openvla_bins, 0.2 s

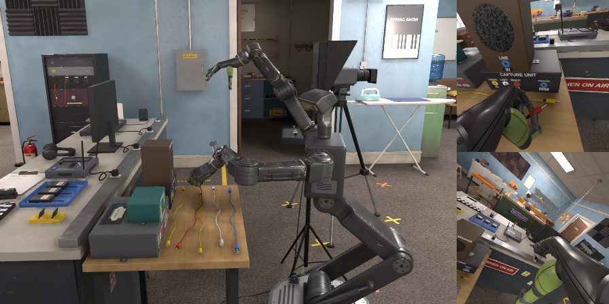R -45 -330 1862, -33 89 31, -93 -37 8, 96, tips 15 -12 123, 21 106 124, 4 106 125, -13 107 122, -28 104 102. L -153 153 1847, -22 72 66, 89 -13 44, 0, tips 21 -36 106, 18 -57 108, 6 -45 62, -10 -43 56, -22 -42 50. Base. Camera 1516, -1 -96 -26

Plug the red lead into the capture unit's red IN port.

128 128 128 128 128 128 255 128 128 128 128 128 128 128 128 128 128 128 128 128 128 128 125 128 136 128 157 136 0 128 127 127 128 129 127 128 128 128 128 128 128 128 128 128 128 128 128
